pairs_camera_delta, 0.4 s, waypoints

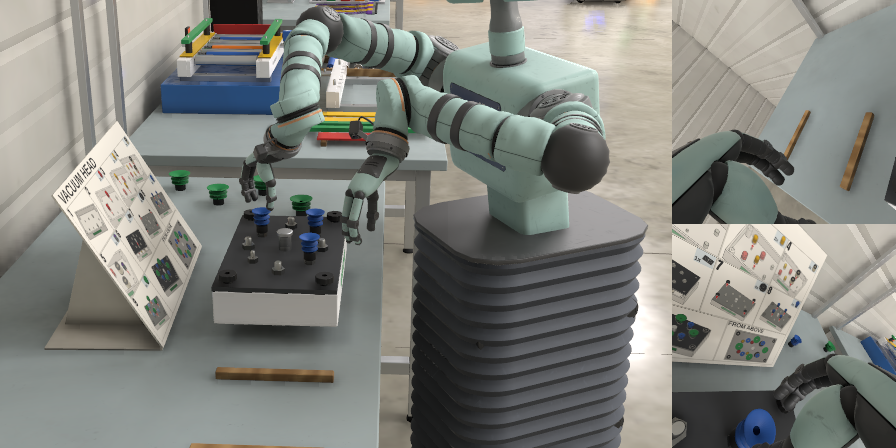R -135 -43 1683, 0 93 37, -63 -29 72, 43, tips 13 11 104, 20 67 105, 5 67 105. L 40 10 1421, 0 93 37, 48 -32 82, 43, tips 13 -11 104, 20 -67 105, 5 -67 105. Base. Camera 750, 0 -93 -37

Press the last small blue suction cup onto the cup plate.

R: position x=-25 y=-26 z=+28 rotation rx=+0.1 ry=-2.4 rz=-1.0 grip=+6 thumb thumb_x=+0 thumb_y=-3 thumb_z=+0 index index_x=+0 index_y=+3 index_z=+0 middle middle_x=+0 middle_y=+3 middle_z=+0 | L: position x=+0 y=+0 z=+0 rotation rx=-0.1 ry=+0.0 rz=+0.0 grip=+1 thumb thumb_x=+0 thumb_y=+0 thumb_z=+0 index index_x=+0 index_y=+0 index_z=+0 middle middle_x=+0 middle_y=+0 middle_z=+0 | base forward=+0 left=+0 turn_left=+0.0
